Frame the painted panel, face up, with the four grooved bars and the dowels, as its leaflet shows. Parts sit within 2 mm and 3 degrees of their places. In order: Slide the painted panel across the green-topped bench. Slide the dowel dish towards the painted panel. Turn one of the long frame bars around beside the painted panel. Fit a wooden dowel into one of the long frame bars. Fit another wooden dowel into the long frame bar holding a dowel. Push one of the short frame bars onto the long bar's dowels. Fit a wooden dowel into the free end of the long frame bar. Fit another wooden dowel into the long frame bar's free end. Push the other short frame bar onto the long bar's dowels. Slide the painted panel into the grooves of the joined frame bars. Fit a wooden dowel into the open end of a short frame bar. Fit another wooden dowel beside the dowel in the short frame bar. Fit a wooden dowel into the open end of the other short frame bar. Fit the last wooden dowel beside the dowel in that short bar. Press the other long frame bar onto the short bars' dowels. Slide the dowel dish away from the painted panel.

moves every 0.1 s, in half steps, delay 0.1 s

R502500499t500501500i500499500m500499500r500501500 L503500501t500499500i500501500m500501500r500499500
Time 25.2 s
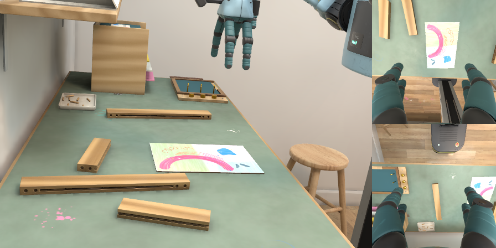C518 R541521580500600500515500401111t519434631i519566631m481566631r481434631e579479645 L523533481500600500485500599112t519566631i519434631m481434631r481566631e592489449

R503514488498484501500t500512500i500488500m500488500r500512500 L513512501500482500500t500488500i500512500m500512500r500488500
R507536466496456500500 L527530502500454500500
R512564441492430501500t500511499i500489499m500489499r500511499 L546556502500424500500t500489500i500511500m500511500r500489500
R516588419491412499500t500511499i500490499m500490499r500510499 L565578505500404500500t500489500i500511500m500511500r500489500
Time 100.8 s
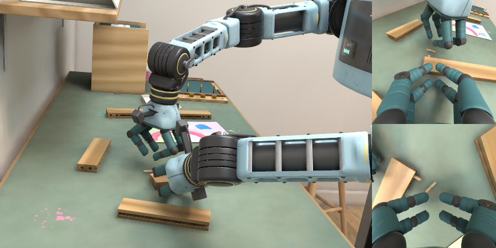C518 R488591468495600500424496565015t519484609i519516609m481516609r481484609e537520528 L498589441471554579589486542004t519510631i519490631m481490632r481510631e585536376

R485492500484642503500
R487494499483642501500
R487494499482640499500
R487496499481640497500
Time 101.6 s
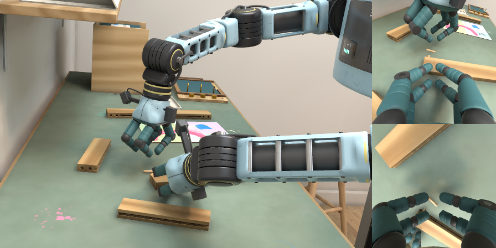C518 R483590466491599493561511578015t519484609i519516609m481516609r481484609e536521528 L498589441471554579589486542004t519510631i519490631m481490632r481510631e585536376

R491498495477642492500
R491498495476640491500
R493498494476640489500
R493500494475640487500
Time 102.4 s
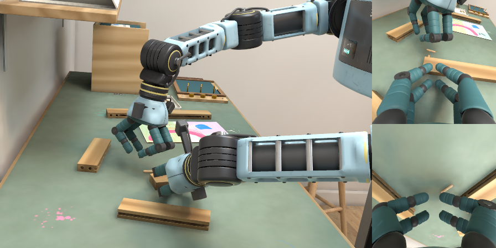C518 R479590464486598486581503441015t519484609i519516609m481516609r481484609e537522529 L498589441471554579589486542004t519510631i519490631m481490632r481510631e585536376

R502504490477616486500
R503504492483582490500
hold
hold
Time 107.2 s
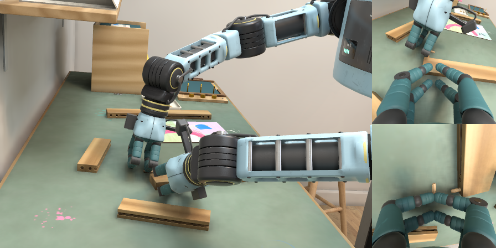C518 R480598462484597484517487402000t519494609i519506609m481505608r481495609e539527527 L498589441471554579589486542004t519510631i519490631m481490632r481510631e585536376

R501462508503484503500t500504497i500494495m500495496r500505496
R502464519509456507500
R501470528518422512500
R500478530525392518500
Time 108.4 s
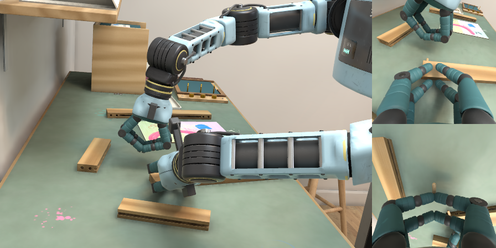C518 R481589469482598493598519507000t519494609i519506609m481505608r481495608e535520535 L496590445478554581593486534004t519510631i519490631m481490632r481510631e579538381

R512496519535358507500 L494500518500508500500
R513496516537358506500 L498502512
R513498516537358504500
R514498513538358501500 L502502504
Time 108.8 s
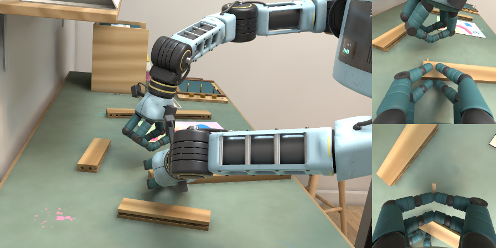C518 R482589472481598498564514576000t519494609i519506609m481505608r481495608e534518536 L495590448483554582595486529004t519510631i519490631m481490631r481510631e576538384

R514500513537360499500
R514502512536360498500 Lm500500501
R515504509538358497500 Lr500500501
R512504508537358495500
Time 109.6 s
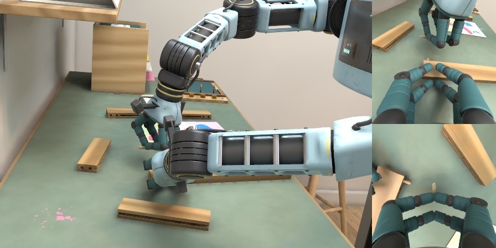C518 R486590475480598507426480564000t519494609i519506609m481505608r481495608e534515535 L495590448483554582595486529004t519510631i519490631m481491631r481510631e576539384

R511512500538368488500 Lm500498501
R509516496534384488500
R508514494525414492500
R506510498515448494500
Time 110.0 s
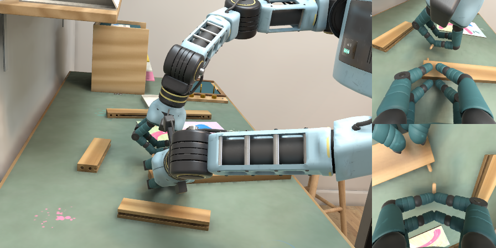C518 R487591475479597512402478503000t519494609i519506609m481505608r481495608e535515532 L495590448483554582595486529004t519510631i519490631m481491631r481510632e576539384

hold
Rt500507495i500489491m500490492r500510492 Lm500497500
Rt500505497i500492494m500494495r500506495
Rt500504498i500493496m500495497r500505497
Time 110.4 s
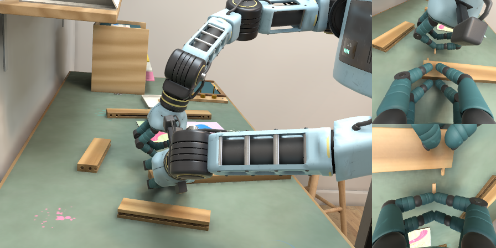C518 R488593474478597514406483472000t519494609i519507609m481505608r481495608e535516531 L495590448483554582595486529004t519510631i519490631m481491631r481510632e576539384

Ri500493495r500505496 Lm500497501
hold
Rm500495496
hold
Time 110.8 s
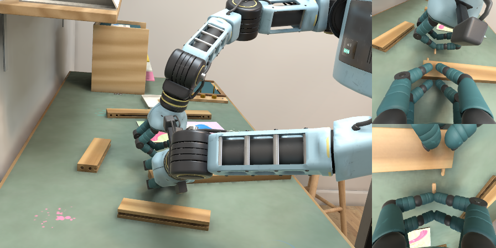C518 R488593474478597514406483472000t519494609i519506609m481506609r481494609e535516531 L495590448483554582595486529004t519510631i519490631m481490630r481510631e576539385

hold
R504508498 Lm500497502
R504514494
R503522492
R502524490
R502520495
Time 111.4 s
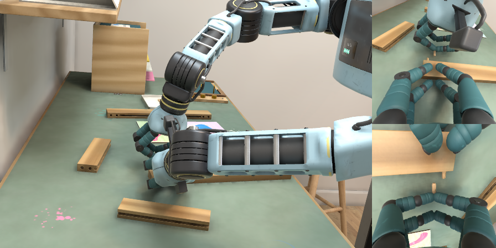C518 R488595473478597514406483472000t519494609i519506609m481506609r481495609e536517529 L495590448483554582595486529004t519510631i519490631m481490631r481510631e576539384

R503516497
hold
R503504501
hold
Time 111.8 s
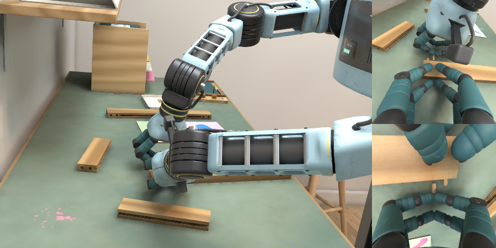C518 R488598472478597514406483472000t519494609i519506609m481506609r481495609e536519527 L495590448483554582595486529004t519510631i519490631m481490631r481510631e576539384

Lm500496501
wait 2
R502492499500496500500
R501486497500494500500 L502500504
R503486492 Lm500496502
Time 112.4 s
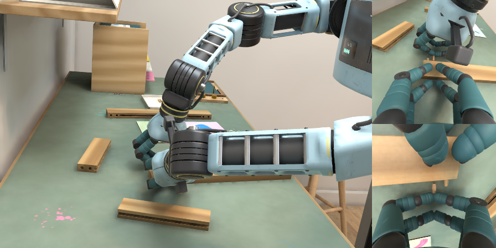C518 R488598472478597514406483472000t519494609i519506609m481506609r481495609e536519527 L495590448483554582595486529004t519510631i519490631m481490631r481510631e576539385

R504492489
R505496487
R506498489
R506498489
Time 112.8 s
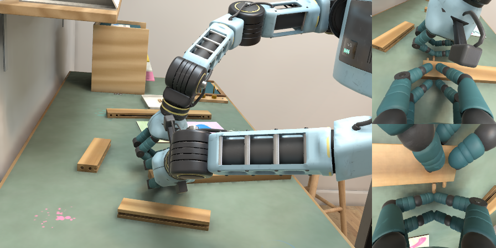C518 R488596470478597513406483470000t519494609i519506609m481506609r481495609e537518526 L495590448483554582595486529004t519510631i519490631m481490631r481510631e576539384

R505500491
R505500491
R505500491
Lm500496501
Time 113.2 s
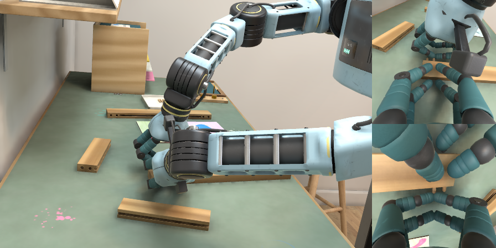C518 R489596469478597513406483470000t519494609i519506609m481506609r481495609e537519525 L495590448483554582595486529004t519510631i519490631m481490631r481510631e576538384

Rt500505496i500492494m500493495r500507495
Ri500491493m500492494r500508494 Lr500501500
Rt500506495i500490491m500491493r500509493
Rt500507494i500489490m500490492r500510492
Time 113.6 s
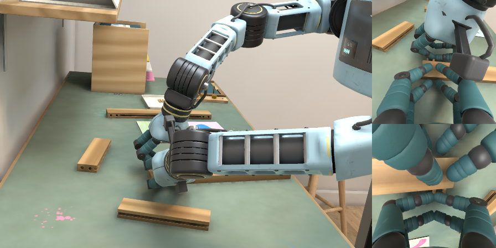C518 R489596468478597513406483470000t519494609i519506609m481505608r481495609e538519524 L495590448483554582595486529004t519510631i519490631m481490631r481510631e576538384

Rt500508494i500487489m500489491r500511491 Lr500501500
Rt500508493i500487488m500489490r500512490
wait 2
Rt500504497i500493495m500494496r500506496
Rt500500501i500500501m500500501r500499500 Lr500501500
Rt500498500i500502500m500502500r500498500
Rt500495500i500505500m500504500r500496500
Rt500490499i500510499m500509499r500491499 Lm500497501
Rt500492500m500508500
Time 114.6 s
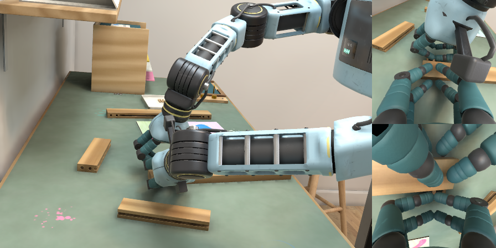C518 R489596467478597513406483470000t519492609i519508610m481508609r481492609e538519524 L495590448483554582595486529004t519510631i519490631m481490631r481510631e576539384

Rr500494500
Ri500502500 Lr500499500
hold
Rm500501500
R498498512 Lm500497502
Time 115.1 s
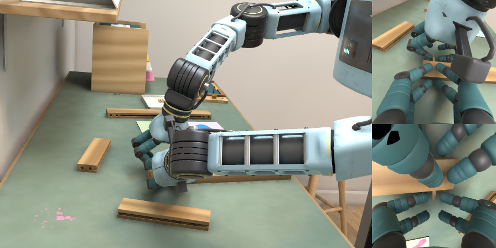C518 R489596467478597513406483470015t519484609i519516609m481515609r481484609e538519524 L495590448483554582595486529004t519510631i519490631m481490631r481510631e576539384

R494496527
R488498533497500503500
R482502529490498507500
R477506517483498512500 Lm500497501
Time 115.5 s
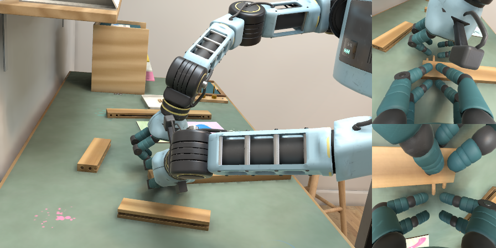C518 R488596471477597513406482470016t519484609i519516609m481516609r481484609e537518526 L495590448483554582595486529004t519510631i519490631m481490631r481510631e576538384

R475508507478498516500
R474508500477498517500
R475508498475496517500
R480508493478496516500
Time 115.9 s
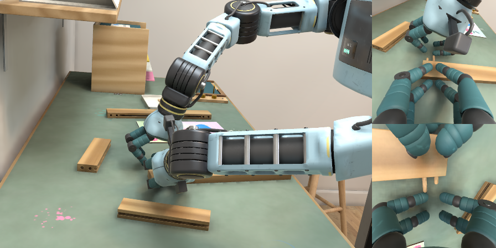C518 R484597471471595504408473471016t519484609i519516609m481516609r481484609e535518533 L495590448483554582595486529004t519510631i519490631m481490631r481510631e576538384

R490504491 L501502506
R497502488 L499502509
R504502485
R506502484 L500500511m500497501
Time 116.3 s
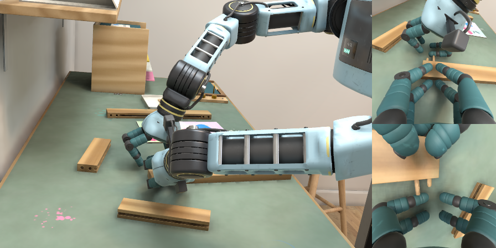C518 R481598470464593494411464472015t519485608i519516609m481516609r481484609e534518536 L495590449483554582595486529004t519510631i519490631m481490631r481510631e575539385

R507502482t500499501 L499500513
R508500479 Lr500501500
R509500476 L498500516r500501501
R511500476t500498502 L497500519
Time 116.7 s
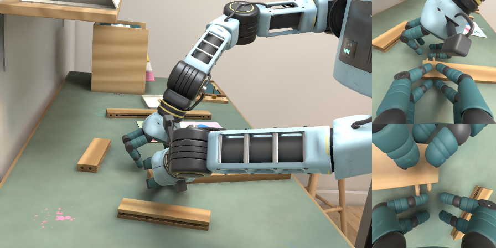C518 R482598468464593494411464472015t519485608i519516609m481516609r481484609e535519535 L494590449483555582595486529004t519510631i519490631m481490631r481510630e575538385

R513500475 L498500520
R513500475
hold
hold
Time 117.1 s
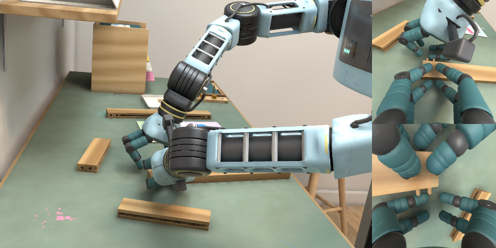C518 R482598467464593494411464471015t518485608i519516609m481516609r481484609e535519534 L494590449483555581595486529004t519510631i519490631m481490631r481510630e575538385

L499500522
Rt500497502
Lr500501502
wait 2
Rt500497503 Lm500497502r500502502
hold
Rt501497503
hold
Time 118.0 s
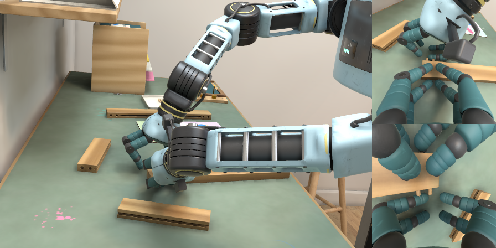C518 R482598466464593493411464471015t518484609i519516609m481516609r481484609e535519533 L494590449483556581595486529004t519510631i519490631m481490631r481509631e575538385

hold
Lm500497503r500503502
Rt500496502
R511504489 L499500518
R507504497 L502500510
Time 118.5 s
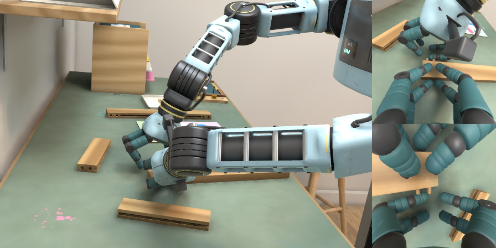C518 R482598466464593493411464471015t519485610i519516609m481516609r481484609e535519534 L494590448483556581595486529004t519510631i519490631m481490631r481510631e575538385

R503504507 L504500505
R500504520t499496502 Lm500495502
R496492526503504497500 L511488504501502502500
R494472527504504489500t499496502 L520462502494500502500
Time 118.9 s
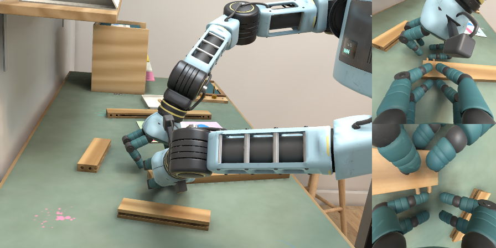C518 R482598466465593493411464471015t520485609i519516609m481516609r481484609e535519535 L495590448483555582595486529004t519510631i519490631m481491632r481510632e575538384

R492450523505502481500 L539436501488500503500r500500499
R494434518505502476500t500501499 L564418503480500504500m500501499r500499499
R497428514504500474500t500503498 L592412511474502505500m500503498r500498499
R497428514504500474500 L613416519469502504500
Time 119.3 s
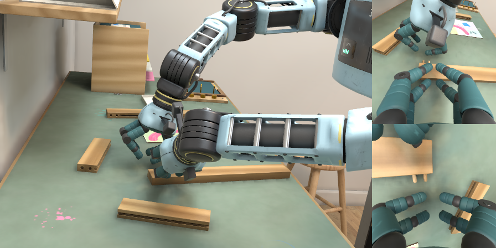C518 R481592470472596495408472472019t518481611i519516609m481516609r481484609e534516536 L499583448482559579595489530004t519510631i519490631m481487633r481511632e579534378

R498440512503500477500 L617424524467502503500
R499460509 L613434526465502504500e543434462
L590450522471502504500
L556470515481500502500
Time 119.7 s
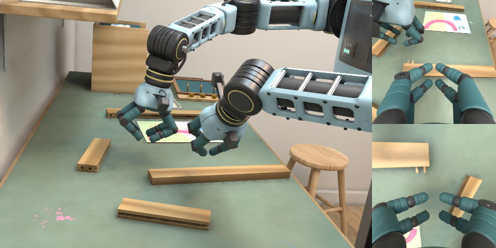C518 R480583472484599497405484472016t518484609i519516609m481516609r481484609e534513534 L516571451481571567595497530004t519510631i519490631m481490631r481510632e589523369

hold
L511494504
hold
hold
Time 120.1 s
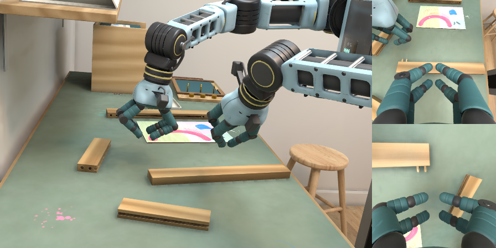C518 R481582472485599497405485472016t518484609i519516609m481516609r481484609e534513534 L523568452480576561595500531004t519510631i519490631m481490631r481510632e591519368

hold
Rt500498503i500502503m500502503r500498503
Rt500488513i500512513m500512513r500488513
Rt500472521i500530522m500530522r500470522
Rt500461518i500542519m500542519r500458519
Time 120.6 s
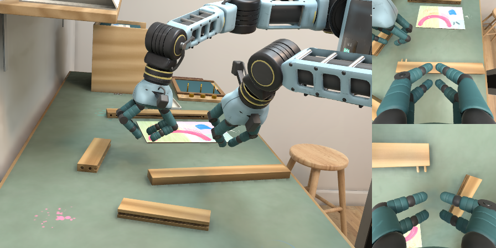C518 R480582472485599497405485472023t519480614i519519613m481519613r481481613e534513534 L523567452480576561595500531004t519510631i519490631m481490631r481510632e591519368

Rt500464508i500537510m500537510r500463510
Rm500524502r500476502
Rt500490499i500511499m500511499r500488499
Rr500495499
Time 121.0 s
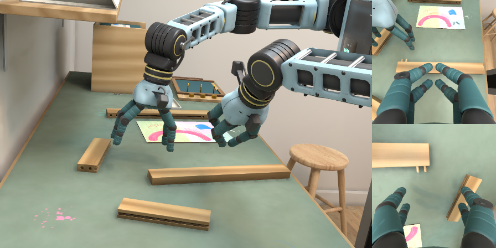C518 R480582472485599497405485472108t519437632i519562632m481562632r481439632e534513534 L523567452480576561595500531004t519510631i519490631m481490631r481510632e591519368

Rt500499500
B500504500
B501515500
B502530501
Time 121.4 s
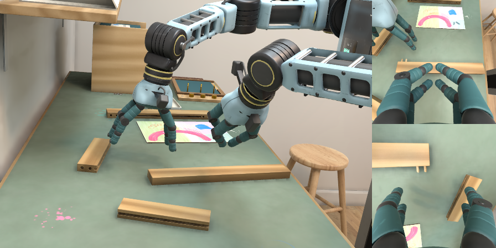C518 R480582472485599497405485472111t519434631i519566631m481565632r481434631e534513534 L523567452480576561595500531004t519510631i519490631m481490631r481510632e591519367

B503542501
B503547501
B503545501
B503535501
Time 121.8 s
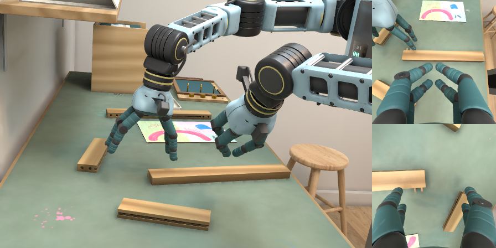C518 R482582456485599497405485472111t519434631i519566631m481565632r481434631e535513518 L524567436480576561595500531004t519510631i519490631m481490631r481510632e592519352

B502519500
hold
hold
hold
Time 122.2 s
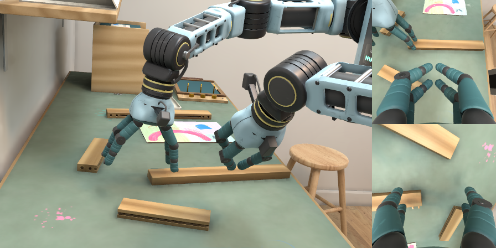C518 R482582445485599498405485471111t519434631i519566631m481566632r481434631e535513509 L525568425480576562595500531004t519510631i519490631m481490631r481510632e592519342

hold
hold
hold
hold
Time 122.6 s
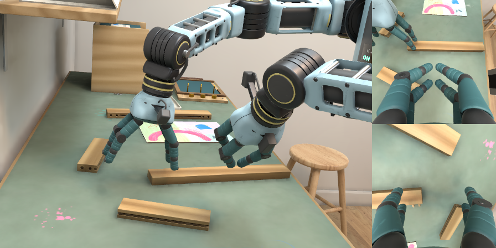C518 R482582447485599497405485472111t519434631i519566631m481566632r481434631e535513509 L525567427480576561595500531004t519510631i519490631m481490631r481510632e593519343

hold
R495490509494530502500t500507500i500493500m500493500r500507500
R489482511490560507500t500512500i500488500m500489500r500512500
R483478516484592509500t500511500m500490500r500511500
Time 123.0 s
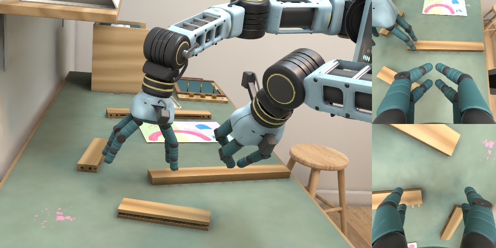C518 R482582447485599497405485474111t519436631i519565632m481564632r481435631e535513509 L525567427480576561595500531004t519510631i519490631m481490631r481510632e593519342

R480482519480610509500t500511499i500490499m500490499r500510499
R477486523476620510500t500511499i500490499m500490499r500510499
R477490523472624510500t500511500i500489500m500490500r500511500
R474492526470624511500t500513500i500488500m500489500r500512500
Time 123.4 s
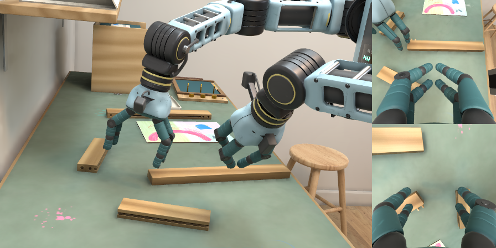C518 R478579449479598498406481528083t519451631i519551631m481551631r481449631e535511511 L525567427480576561595500531004t519510631i519490631m481490631r481510632e593519342

R471494528468624512500t500512500i500488500m500489500r500512500
R467494529466622512500t500505500i500489500m500489500r500511500
R463494531464622513500t500504500i500495500m500496500r500505500
R464496533462622512500i500496500m500495500r500504500
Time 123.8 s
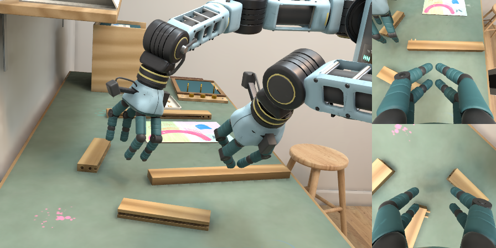C518 R474578453472596498445486583056t519465631i519537631m481538631r481463631e534511515 L525567427480576561595500531004t519510631i519490631m481490631r481510632e593519342

R462498534458622514500t500504499i500495499m500495499r500505499
R460498534455622513500t500511498i500482497m500482497r500517497
R458500535454620513500t500504500i500494499m500494499r500506499
R458500535451618512500t500497501i500503501m500503500r500497501
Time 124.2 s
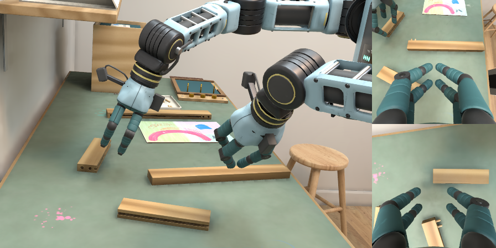C518 R467578458465594499509504600043t519470630i519530630m481530631r481470630e534511517 L525567427480576561595500531004t519510631i519490631m481490631r481510632e593519342

R459500537449618513500
R459500537447616514500i500506501r500494501
R458502535445616515500
R458502535443614514500
